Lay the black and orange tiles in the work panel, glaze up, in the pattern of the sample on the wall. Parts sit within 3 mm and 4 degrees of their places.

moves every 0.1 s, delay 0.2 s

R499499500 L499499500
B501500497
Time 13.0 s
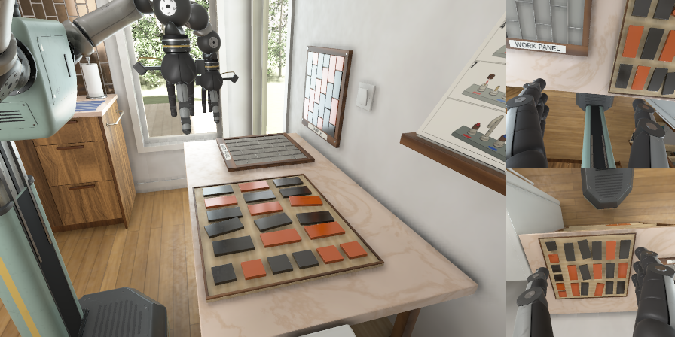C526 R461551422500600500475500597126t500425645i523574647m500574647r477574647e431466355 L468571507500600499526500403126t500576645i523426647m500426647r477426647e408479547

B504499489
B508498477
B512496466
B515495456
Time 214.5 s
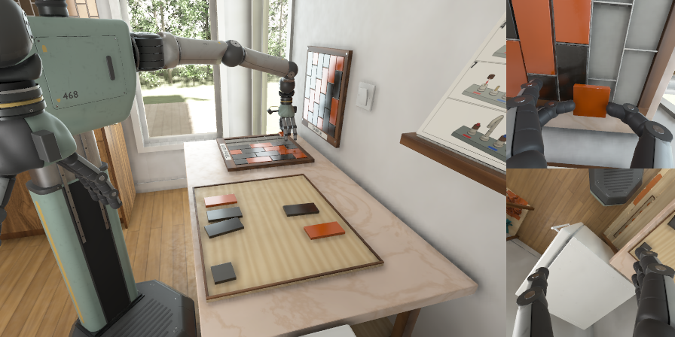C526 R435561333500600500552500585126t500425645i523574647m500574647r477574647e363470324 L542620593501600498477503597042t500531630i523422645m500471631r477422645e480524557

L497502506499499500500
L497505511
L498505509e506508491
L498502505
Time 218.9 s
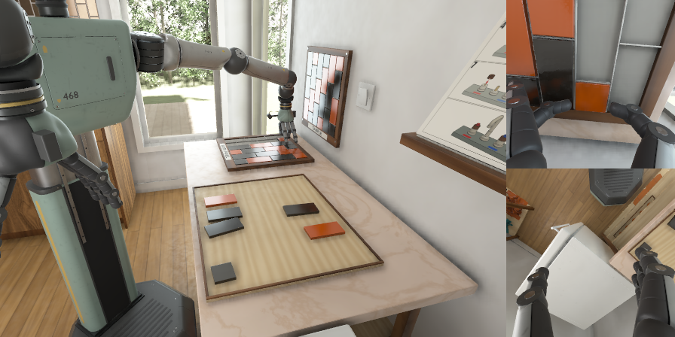C526 R435561333500600500552500585126t500425645i523574647m500574647r477574647e362470324 L542624597501600497477503597052t500535630i523403634m500466632r477400631e483528554

L486494466r500498498
L485496460500499500500t500499500m500501500
L484497453500498500500i500496497
L482498449
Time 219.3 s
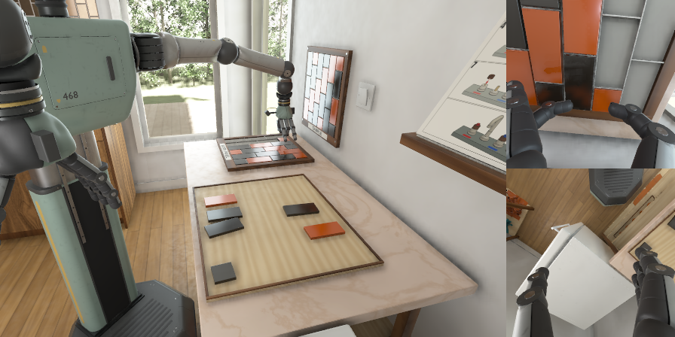C526 R434561333500600500552500585126t500425645i523574647m500574647r477574647e362470324 L538620585501600497476503597048t500534629i523400632m500468631r477398630e470522567

L481499448500499500500
L481499448500498500500
L481499448i500498498
L481499448500499501500
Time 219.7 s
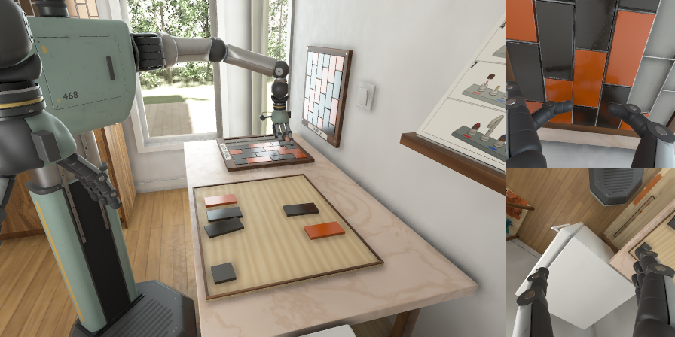C526 R435561333500600500552500585126t500425645i523574647m500574647r477574647e363470324 L531620564502600498473503596047t500533629i523399631m500469631r477398629e461522572

L481500448500498501500
L481500448
L481499449500498500500
L481499448
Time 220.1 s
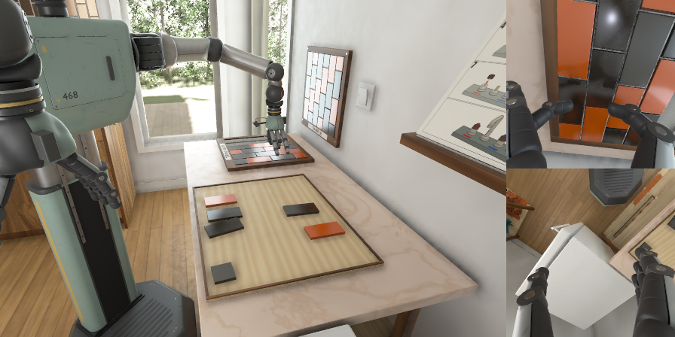C526 R435561333500600500552500585126t500425645i523574647m500574647r477574647e363470324 L523620542501600499470502595047t500533629i523399631m500469631r477398629e462522572

L481499448499498500500
L481499449499498500500
L481499450500498501500
Re501500500 L481499448e529496477
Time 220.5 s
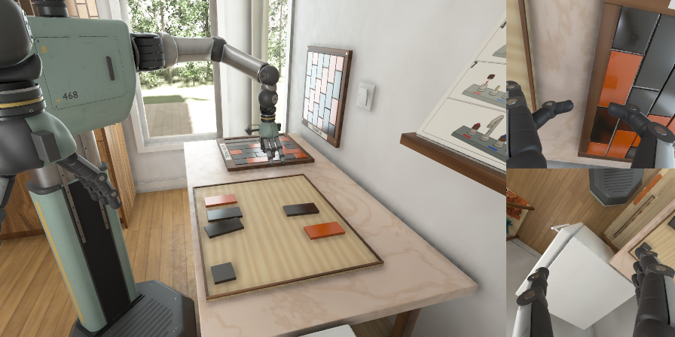C526 R435561333500600500552500585126t500425645i523574647m500574647r477574647e363470324 L516620519501600499468502595047t500533629i523399631m500469631r477398629e469522567

L482499449500498500500e531493474
L483498449
L481500450500498500500
L481500448
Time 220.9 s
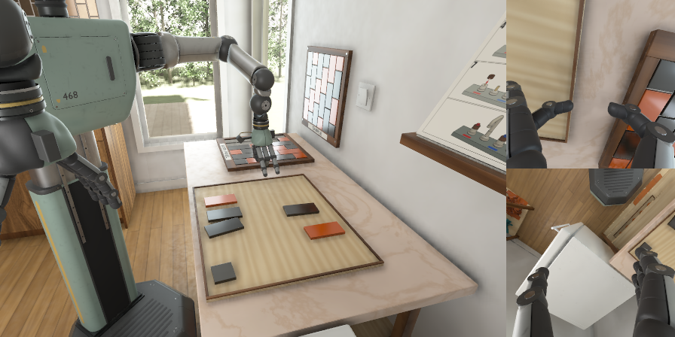C526 R435561333500600500552500585126t500425645i523574647m500574647r477574647e363470324 L508620497501600499465501594047t500533629i523399631m500469631r477398629e481520556

L481500449500498501500
L481499449e529498454
L481499449500498500500e526497451
L482499449499498500500e523500450
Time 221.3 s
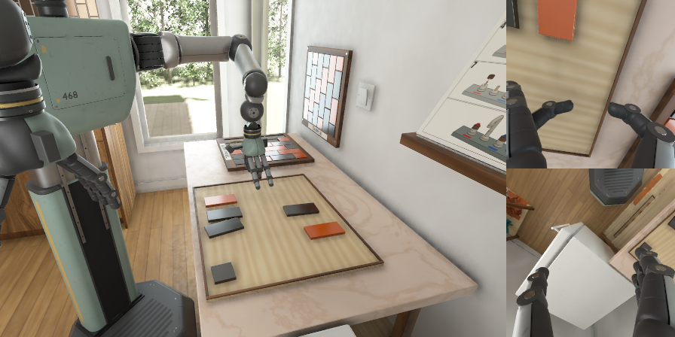C526 R435561333500600500552500585126t500425645i523574647m500574647r477574647e363470324 L501621475500600500463500593047t500533629i523399631m500469631r477398629e494520538

L481502449499498500500e519502447
L481504449500498500500
L481506449500498501500
L482509450500498501500
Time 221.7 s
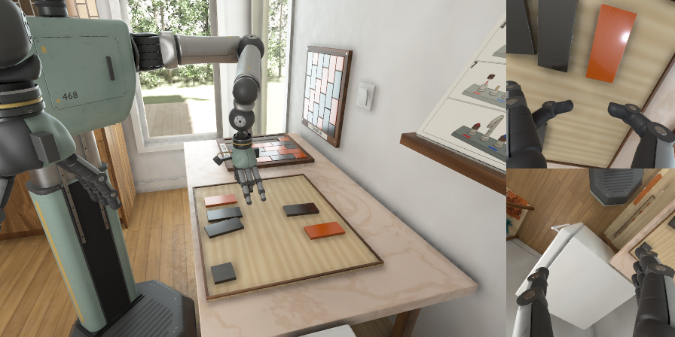C526 R435561333500600500552500585126t500425645i523574647m500574647r477574647e362470324 L493621453501600500460500592047t500533629i523399631m500469631r477398629e502520515

L482510452
L483510456500499500500e499509449
L486507465e497506459
L490505474499499500500e497504472
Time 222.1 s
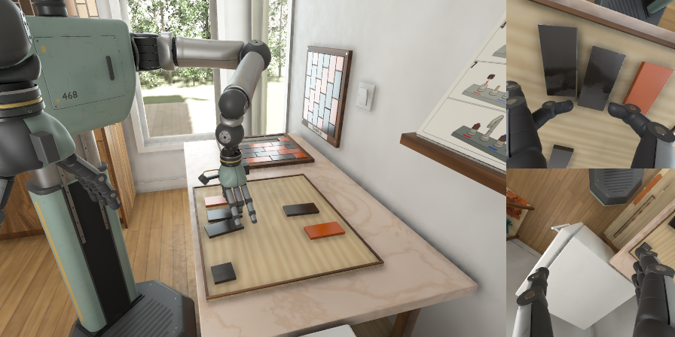C526 R435561333500600500552500585126t500425645i523574647m500574647r477574647e363470324 L486626431500600501458499591047t500533629i523399631m500469631r477398629e504525491

L494503485
L498499494
L500498499
hold
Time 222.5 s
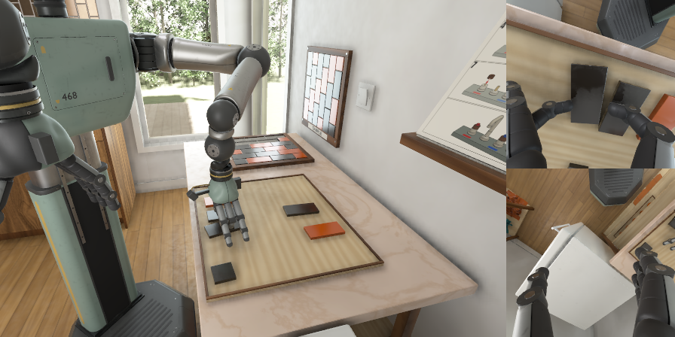C526 R434561332500600500552500585126t500425645i523574647m500574647r477574647e362470324 L482628421500600501457499590047t500533629i523399631m500469631r477398629e503526483

hold
hold
hold
hold
hold
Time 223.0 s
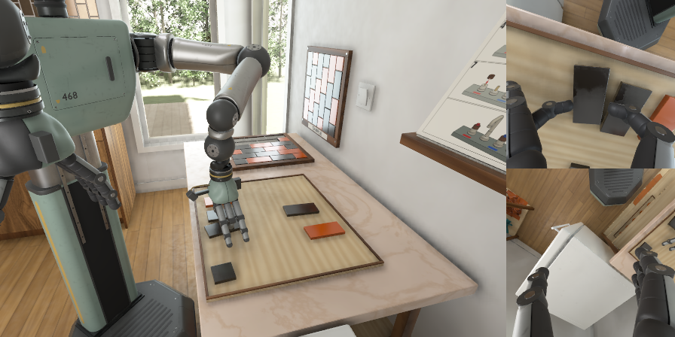C526 R434561333500600500552500585126t500425645i523574647m500574647r477574647e362470324 L482628420500600500457499590047t500533629i523399631m500469631r477398629e503526483

L500500503
hold
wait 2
L501499498499500499500t500503504m500497504
L503499495497500498500t500507508m500493508
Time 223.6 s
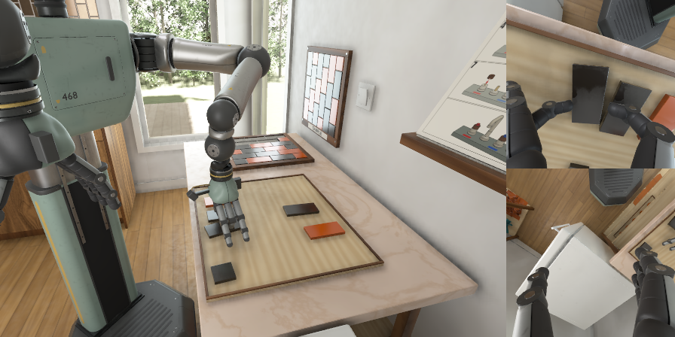C526 R434561333500600500552500585126t500425645i523574647m500574647r477574647e362470324 L482628421500600500457499590047t500533629i523399631m500469631r477398629e503526483

L503499494497500498500
L502500496497501499500
L501500497
L500500499499500499500
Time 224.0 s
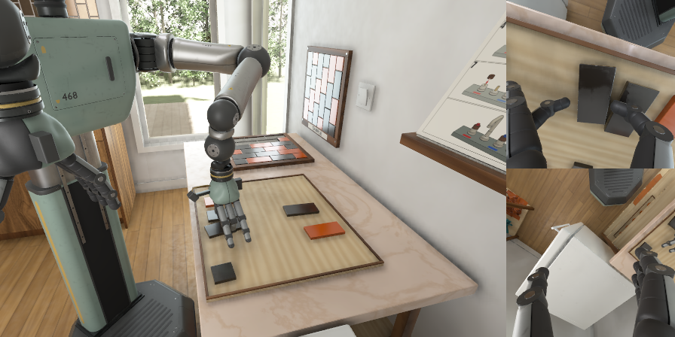C526 R434561333500600500552500585126t500425645i523574647m500574647r477574647e362470324 L484628418502600497457504590060t500540637i523399631m500462638r477398629e503526484

hold
hold
hold
hold
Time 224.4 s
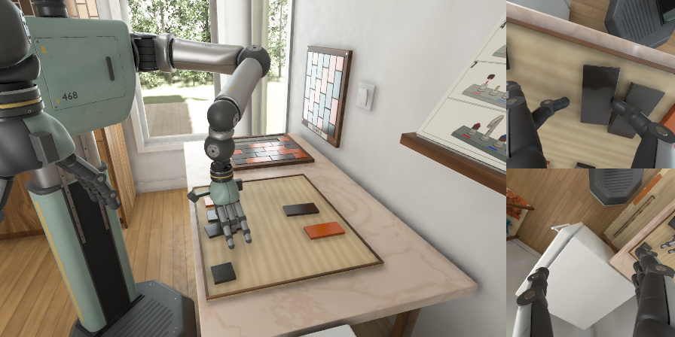C526 R434561333500600500552500585126t500425645i523574647m500574647r477574647e362470324 L484628418503600496457505590061t500540638i523399631m500462639r477398629e503526483

L500500501
L500501501
hold
L499501501
L500501500
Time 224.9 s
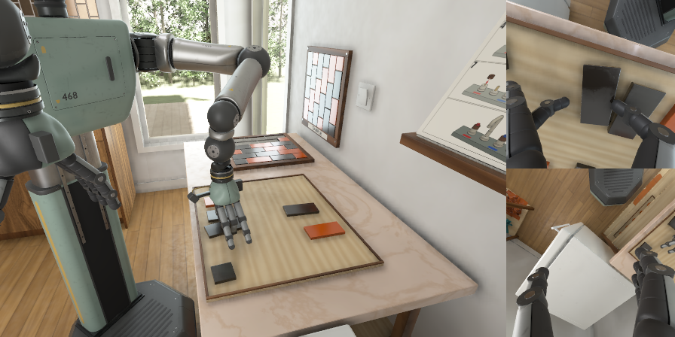C526 R434561333500600500552500585126t500425645i523574647m500574647r477574647e362470324 L484628418503600496457505590061t500540637i523399631m500462639r477398629e503526483

L501501498
L502501496
L502500495
L502500496t500499501
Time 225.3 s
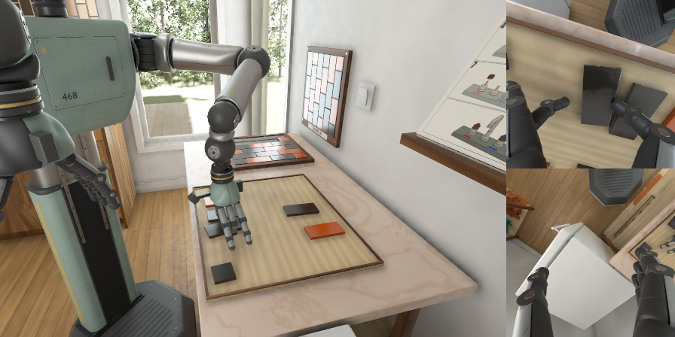C526 R434561333500600500552500585126t500425645i523574647m500574647r477574647e362470324 L484629417503600496457505590061t500541637i523399631m500462639r477398629e503527482

hold
hold
Lt500498501
hold
L500499501t500499500i500498498m500504496
